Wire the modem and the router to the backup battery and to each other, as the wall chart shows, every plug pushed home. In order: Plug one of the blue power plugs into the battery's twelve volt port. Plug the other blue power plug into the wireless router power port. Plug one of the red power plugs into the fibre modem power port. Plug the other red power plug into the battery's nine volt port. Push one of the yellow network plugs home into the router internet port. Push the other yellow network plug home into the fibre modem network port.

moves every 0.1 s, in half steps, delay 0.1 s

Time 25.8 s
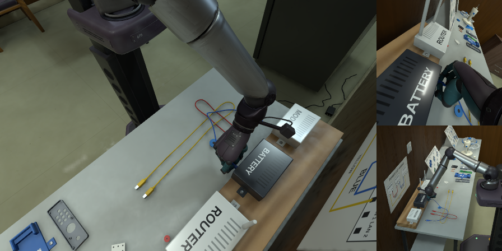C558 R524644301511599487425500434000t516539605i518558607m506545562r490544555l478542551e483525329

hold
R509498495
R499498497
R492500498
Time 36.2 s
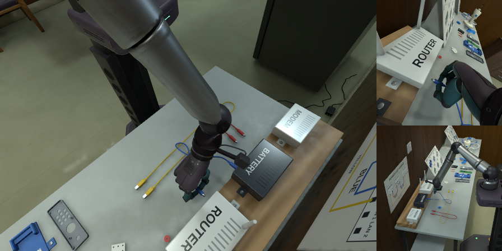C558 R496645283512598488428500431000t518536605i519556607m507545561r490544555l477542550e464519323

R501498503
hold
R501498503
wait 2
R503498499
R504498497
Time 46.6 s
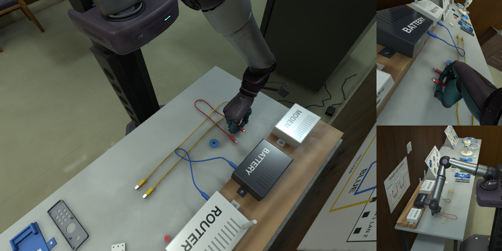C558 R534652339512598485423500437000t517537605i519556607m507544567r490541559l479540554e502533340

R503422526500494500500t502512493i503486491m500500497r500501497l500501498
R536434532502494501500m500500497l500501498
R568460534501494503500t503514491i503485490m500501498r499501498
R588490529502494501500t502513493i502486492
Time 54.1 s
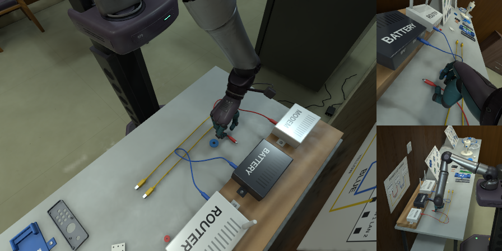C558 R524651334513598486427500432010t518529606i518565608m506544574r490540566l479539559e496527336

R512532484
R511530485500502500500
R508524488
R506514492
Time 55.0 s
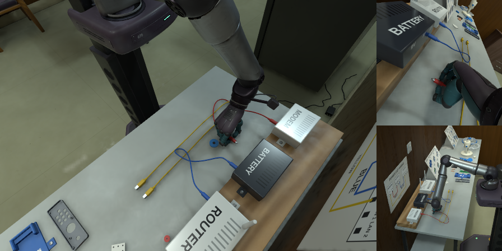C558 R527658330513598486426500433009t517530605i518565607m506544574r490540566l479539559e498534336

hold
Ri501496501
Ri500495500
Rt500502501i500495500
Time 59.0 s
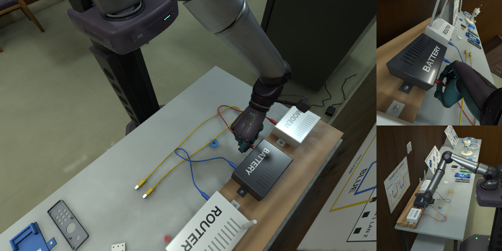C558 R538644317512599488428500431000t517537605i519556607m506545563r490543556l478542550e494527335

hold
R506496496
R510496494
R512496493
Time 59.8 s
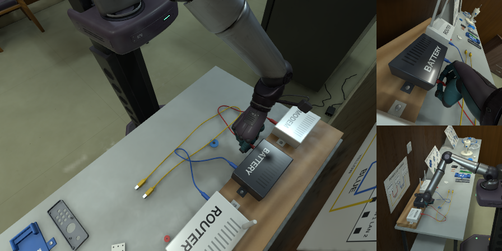C558 R539644317512598488428500431000t516539604i518558607m506545563r490543556l478542550e495528335

R517496493
R518496491
hold
R510496494
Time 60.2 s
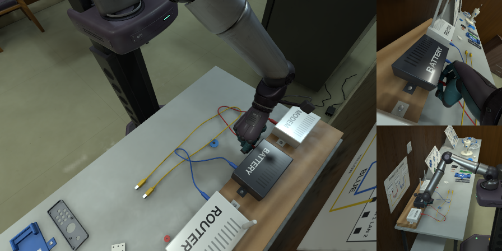C558 R540644316512599488428500431000t515540604i518558607m506545563r490543556l478542550e495528336

R500498496
R495500497
R492500498
hold
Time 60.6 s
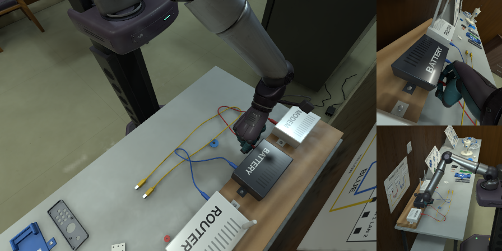C558 R540644316512598488428500431000t516539604i518558607m506545563r490543556l478542550e495528335

hold
R495500497
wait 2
Rt505523482i506475481
Rt502511493i503487493
Rt500499500i500499500
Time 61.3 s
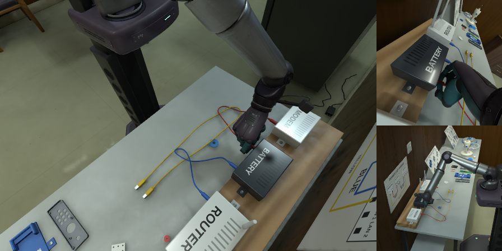C558 R539644316512598488428500430000t516539604i518558607m506545563r490543556l478542550e494527335

Rt500498500i500503500
Rt501497500i500505500
Rt501494501i499507500m500499504r500499502l500499501
Rt501493501i499505500m500498507r500498506l501498505
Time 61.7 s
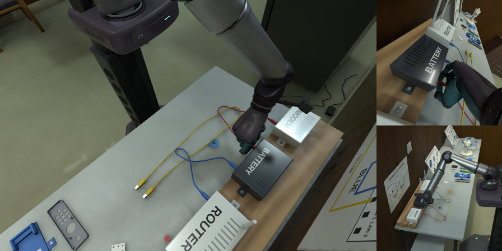C558 R539644316512598488428500430003t516535605i518561607m506545563r490543556l478542550e494527335

Rt501494502i499502501m500498507r500499505l500498504
Rt501498501m500500506r500499503l501499506
R496490503m500501504r500500502
R495478506t500501500m500501503r500500502l501500504
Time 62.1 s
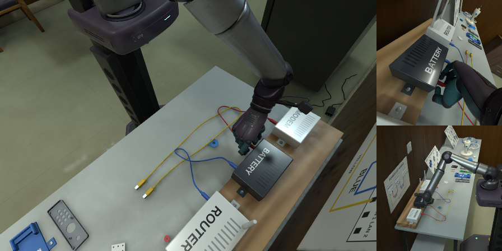C558 R539644316512598488428500431010t517528606i517565608m506543572r490541561l478539556e494527335

R489464508r500500502l500500502
R486454511r500500502
R475448515r500500502
R463446518r500500502
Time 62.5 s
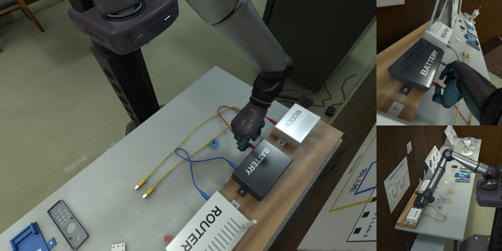C558 R537638317512598488428500430010t517529606i517565608m506544574r490541564l478539559e492523335

R450452521
R441458523r500499501
R451472519e469468496
R469484510
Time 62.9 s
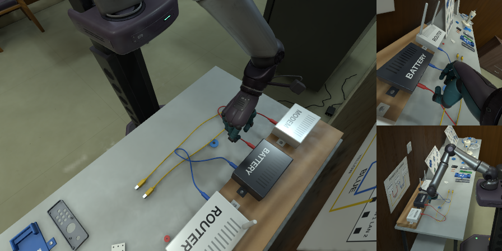C558 R529630321512598488428500430010t517529606i517565608m506544574r490540566l478539559e487513336

hold
hold
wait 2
Rt501496506i499506508
Rt500483516i497519516
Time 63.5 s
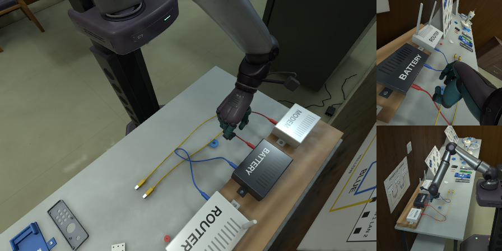C558 R527629322512598488428500430010t517529606i517565608m506544574r490540566l478539559e484511335

Rt501470517i497533514
Rt500466510i499532506
Rt498476501
Rt497488498i501507499
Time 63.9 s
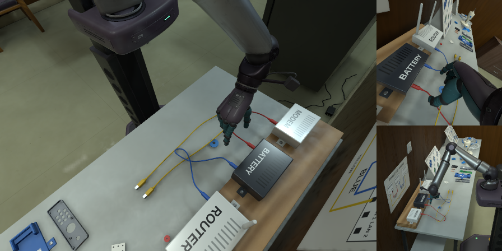C558 R527629322512598488428500430056t518500625i514598625m506544574r490540566l478539559e484511335

hold
hold
R476498491496512500500t499511501i500493502
R450496479491526500500t500511501i500489501
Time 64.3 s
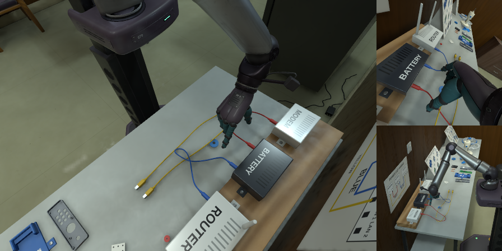C558 R527629322512598488428500430071t515488623i515606624m506544574r490540566l478539559e484511335

R431496472487536500500t500514501i500487501
R429494468485540499500t500512500i500488500
R430494471484540501500t500512500i500488500
R432494470484540501500t500512500i500488500
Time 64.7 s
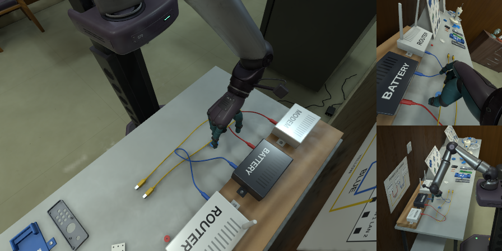C558 R517629317509597479417496445048t515504625i515590625m506544574r490540566l478539559e482511334

R433496473484542501500t500511500i500488500
R436496472483542499500t500510500i500488500
R440496473483542499500t500509500i500489500
R440496473482542500500t500508500i500495500
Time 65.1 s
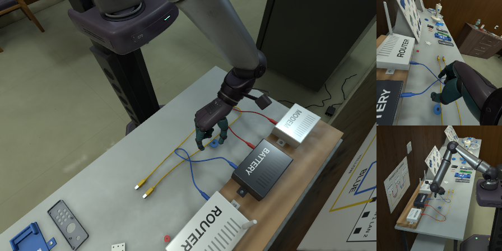C558 R506628312503595469406492467026t515518625i515575625m506544574r490540566l478539559e480511333

R441496474484542501500t500503500i500496500
R441496474484540501500t500500499i500498500
R441496474485540499500t501511497i502486497m500500499r500500499l501500499
R443496475485542499500t500501500i500498500m500500501r500500501l501500500
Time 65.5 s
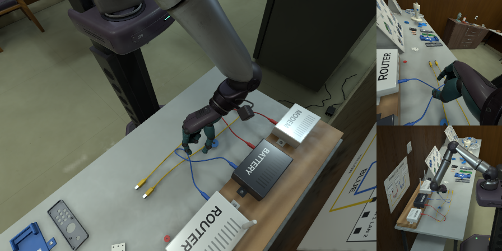C558 R495627307493591460401489493017t515524624i515568626m506544574r490540566l478539559e477512331

R441498474485542499500t501512498i501489497m500500499r500500499l501500499
R442498473484542501500t500496501i499506501m500500501r500500501l500500501
R442500473482540500500t499496501i499506501e475516482
R440504472482542500500
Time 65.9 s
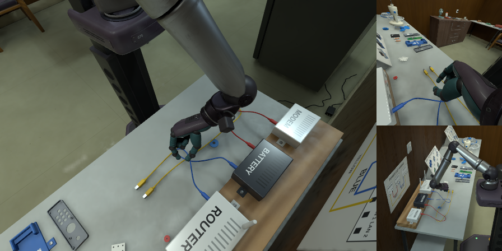C558 R485627302483587454402490518004t516532623i516559624m506544573r490540566l479539559e474513329

R440514472483542499500
R440522472485542499500
R446536474485540499500
R449546476485540499500
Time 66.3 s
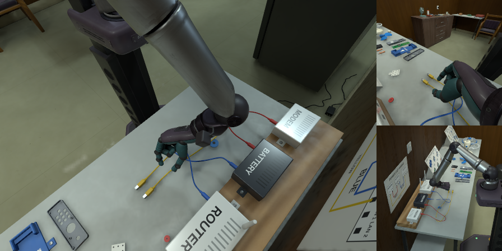C558 R475629296471582451410494543014t515526624i515567625m506544574r490540566l479539560e470517326

R457558479485540499500
R464562483485536499500
R468560487489526499500
R476550491
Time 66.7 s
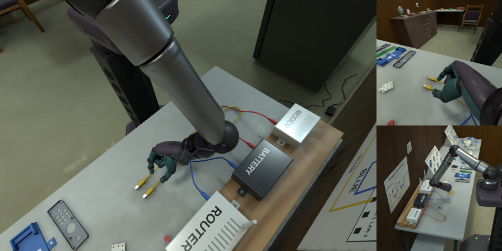C558 R466638292459578453423498564014t515526624i515567625m506544574r490540566l479539560e468527322

R483532494
hold
hold
R499500502500500500500
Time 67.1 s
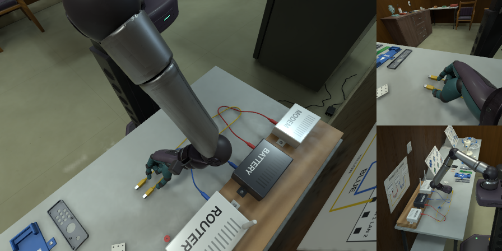C558 R463645291456577453427500568014t515526624i515567625m506544574r490540566l479539560e467533320

hold
hold
R494510495
R488522488
R480534482500498500500
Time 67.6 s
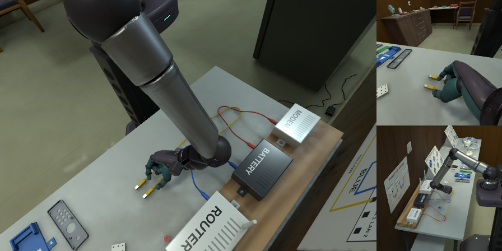C558 R462646290456577453427500568014t515526624i515567625m506544574r490540566l479539560e467533320

R480536482
R481532484
R485524486
R491514491
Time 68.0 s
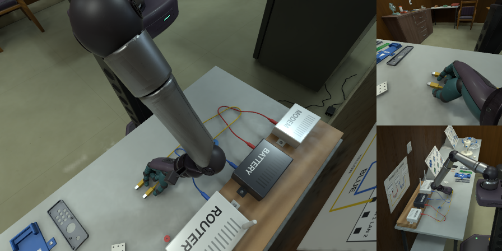C558 R459652287457577453426500568014t515526624i515567625m506544574r490540566l479539560e466539319

hold
R499502502
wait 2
Rt500506500i500495500
hold
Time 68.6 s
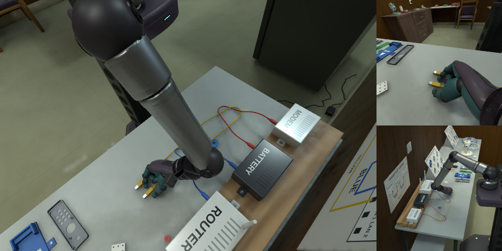C558 R459653286457577453426500567014t516526624i515567625m506544574r490540566l479539560e466540319

Rt499506500i500495500
Rt499505500i501494500
Rt499505500
Rt499505500i501494500
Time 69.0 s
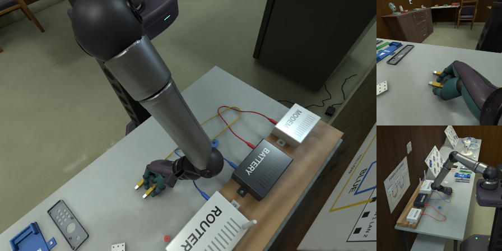C558 R459653286457577453426500567005t516532625i516561626m506544574r490540566l479539560e466541319

Rt498506500i500494500
Rt499508497i501493497m500500499r500500499
Rt500519492i503482492m500500497r500500497l500500498
Rt502530486i505473485
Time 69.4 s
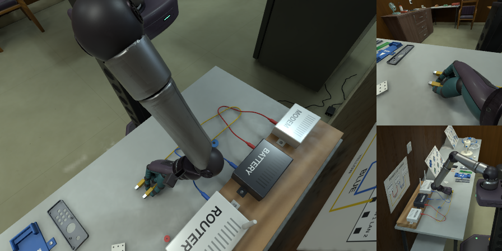C558 R459653286457577453426500567001t516534626i516557626m506544574r490540566l479539560e466540319

R499492502t502528487i505474487m500500497r500500497l501500497
R499478502t500519493i503482493m500500497r500500497
R500460500t500513495i501487495m500500497r500500497l501501498
R499442502i502487495m500500497r500500497l501501498
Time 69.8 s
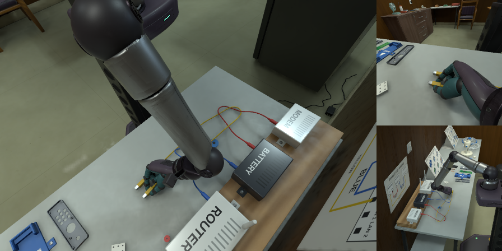C558 R459652286457577453426500567000t516536624i516557625m506544570r490540562l479539557e466540319

R497434501498504495500m500500497r500500497l500500498
R496434500499510484500m500500497l500500498
R496442500499516471500t501514496m500500497r500501497l500500498
R496448500496520463500
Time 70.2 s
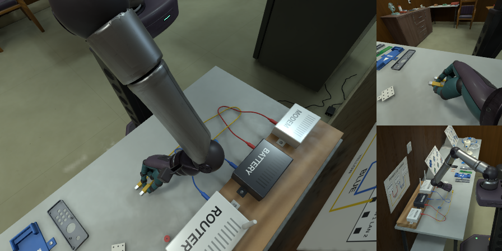C558 R458642286459578453428503569000t516535624i516557625m507544567r490540559l479540554e462530320

R495454502493520459500m500500497l500501498
R495456502489518457500
R495458502488516456500t502514495m500501498r500501499
R494460504485512457500t502516494i502485494l500501499
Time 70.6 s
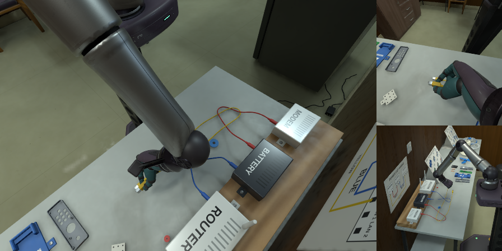C558 R458634286472585454439521576000t516535624i516557625m507544563r490541557l478541552e449517321

R494462504482506458500r500502499
R495464506480502459500t501514496i502487495
R496466505477496460500
R497466505477490460500
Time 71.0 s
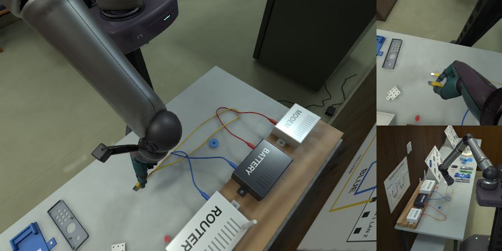C558 R458628286491584446451543576001t516536624i516557625m507545562r490543556l478542551e436505327

R503470504476482462500t502517494i503483493
R508474502477478465500t502515495i503485494
R514484498478474467500t502513495i503486494
R520494496479470470500i502486495
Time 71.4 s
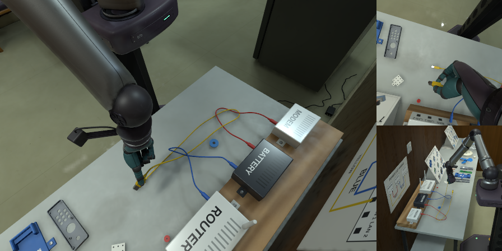C558 R460622286514575435457564564000t516536624i516557625m507545562r490543556l478542551e426496334

R521506497481468471500
R521514497481466471500t502517494i502483493
R520518496482464472500t503519493i504480492e468518498
R518522495484464473500t503522491i505477489
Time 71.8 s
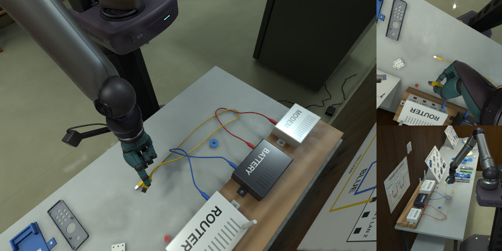C558 R464622284539562432460578548000t516536624i516557625m507545562r490543556l478542551e421494337

R517524497487462476500t502520492i502479490
R517524497487462476500t504522491i500478489
R518524495489460477500t504520492i502480491
R517524493490460475500t504513496i500487495
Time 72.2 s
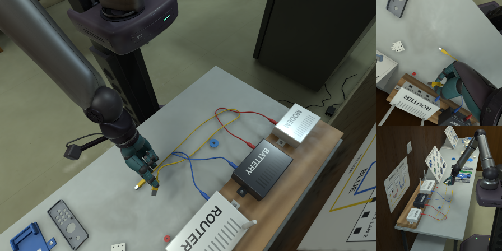C558 R468626284562548438463587532000t515536624i518557625m507545562r490543556l478542551e414500335

R520524490490460475500t504514495i499485493
R521526492491460476500t505512496i495485494
R520526492491460476500i500486495
R520526490492458479500i501487495
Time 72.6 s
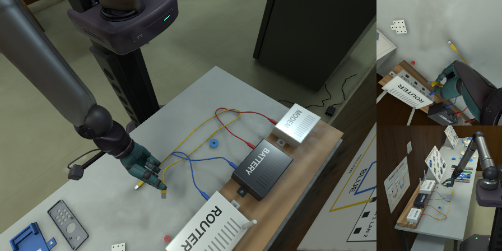C558 R473630282581534453471594518001t517535624i517557625m507545562r490543556l478542551e416505331

R523526489495458478500
R526526488495458478500
R524526487495458478500
R525526485497458479500t500516494i503484493
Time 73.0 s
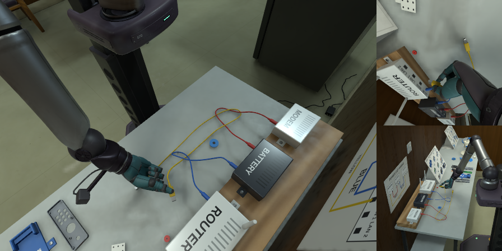C558 R477634281594521474481598509001t519536624i516557625m507545562r490543556l478542551e419515326

R526526482497458479500t499513496i502487495
R531526477500458478500
R532524475500466482500t500516495i503484494
R530520474t501520493i504481492
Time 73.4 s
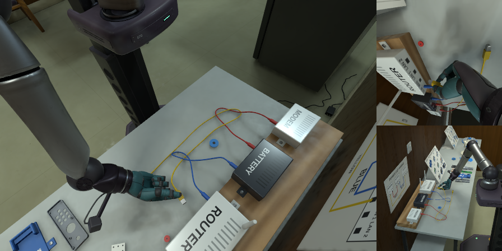C558 R482638278600508499492600504001t518535624i516557625m507545562r490543556l478542551e422528320

R526514479t501522491i504478490
R516508485t500514495i500484493
R508502493t502512496i497485494
Rt504512496i500485494
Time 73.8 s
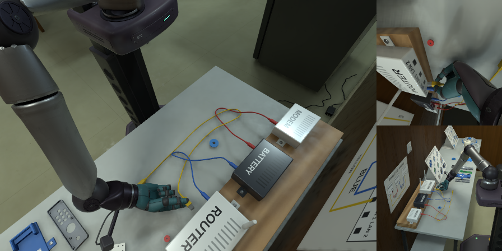C558 R487641275600503508497600503000t515536624i518557625m507545562r490543556l478542551e426536318

Rt504513496i502486495
hold
hold
hold
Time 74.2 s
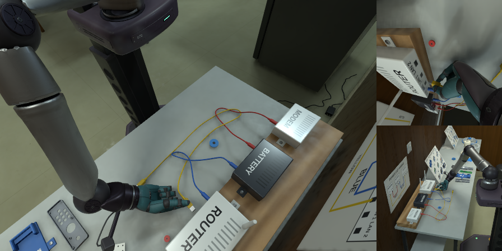C558 R487641274600503508497600503001t518535624i516557625m507545562r490543556l478542551e426536318

hold
R502498505
hold
hold
hold
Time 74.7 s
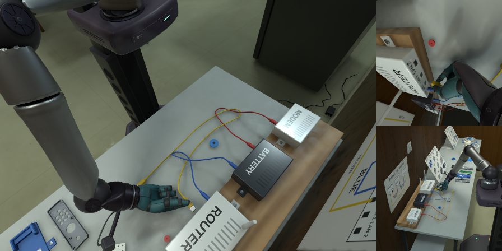C558 R487641274600503507497600503001t518535624i516557625m507545562r490543556l478542551e426536318

hold
R502498501494496495500t500513496
R504498500486492491500
R504500500481490489500
R504500500479490488500
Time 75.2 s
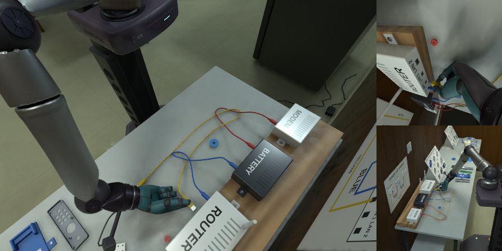C558 R488641274599500510500600499001t517535624i516557625m507545562r490543556l478542551e425537318

R507500499
R509500495492496494500
R510498494
R510498494
